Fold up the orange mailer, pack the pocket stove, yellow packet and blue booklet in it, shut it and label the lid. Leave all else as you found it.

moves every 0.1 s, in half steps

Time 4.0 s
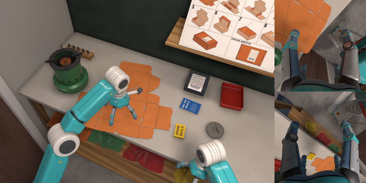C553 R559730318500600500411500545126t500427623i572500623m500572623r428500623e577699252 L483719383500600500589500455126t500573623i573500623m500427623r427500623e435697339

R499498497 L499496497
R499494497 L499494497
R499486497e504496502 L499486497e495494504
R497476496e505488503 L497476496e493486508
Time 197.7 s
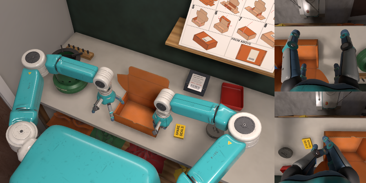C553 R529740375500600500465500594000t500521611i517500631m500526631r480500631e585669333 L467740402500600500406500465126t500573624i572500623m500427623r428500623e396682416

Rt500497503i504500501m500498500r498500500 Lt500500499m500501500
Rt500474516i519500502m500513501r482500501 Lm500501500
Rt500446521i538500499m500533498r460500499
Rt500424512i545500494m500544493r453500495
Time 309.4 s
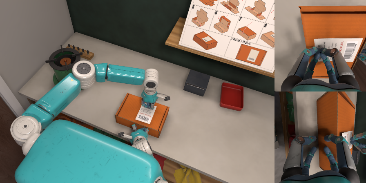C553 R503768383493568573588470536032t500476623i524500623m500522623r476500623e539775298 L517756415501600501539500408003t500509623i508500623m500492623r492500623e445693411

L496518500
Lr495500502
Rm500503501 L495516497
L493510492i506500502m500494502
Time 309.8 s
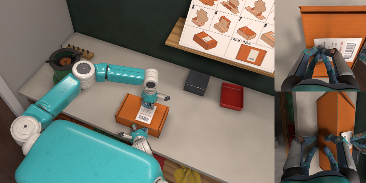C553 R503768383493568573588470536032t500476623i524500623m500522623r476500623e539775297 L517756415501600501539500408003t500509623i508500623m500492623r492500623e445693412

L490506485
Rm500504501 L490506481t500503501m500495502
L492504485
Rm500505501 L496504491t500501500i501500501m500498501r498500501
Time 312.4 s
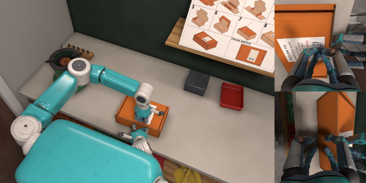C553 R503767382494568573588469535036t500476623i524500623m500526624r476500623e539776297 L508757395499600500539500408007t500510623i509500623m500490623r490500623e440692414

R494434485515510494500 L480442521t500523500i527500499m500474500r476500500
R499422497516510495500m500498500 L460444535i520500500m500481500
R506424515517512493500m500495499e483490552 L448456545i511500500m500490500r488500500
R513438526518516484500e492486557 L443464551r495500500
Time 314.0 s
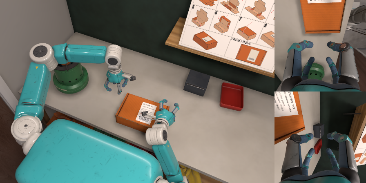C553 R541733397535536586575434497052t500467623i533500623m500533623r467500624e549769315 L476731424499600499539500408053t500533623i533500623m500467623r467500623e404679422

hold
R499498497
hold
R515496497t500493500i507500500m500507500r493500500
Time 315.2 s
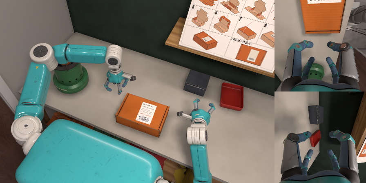C553 R577730394534540585576435500066t500460623i539500623m500539623r461500623e570764304 L476731424499600499539500408053t500533623i533500623m500467623r467500623e404679422

hold
hold
hold
hold
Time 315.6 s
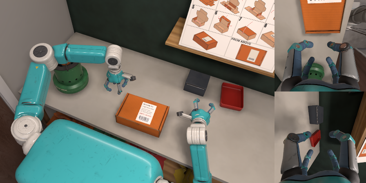C553 R577730394534540585576435500066t500460623i539500623m500539623r461500623e570764304 L476731424499600499539500408053t500533623i533500623m500467623r467500623e404679422

R498498499
hold
hold
hold
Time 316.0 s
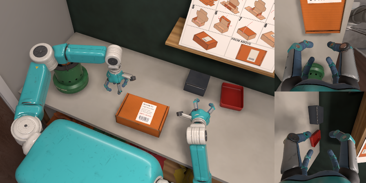C553 R577730394534540585576435500066t500460623i539500623m500539623r461500623e570764304 L476731424499600499539500408053t500533623i533500623m500467623r467500623e404679422

done
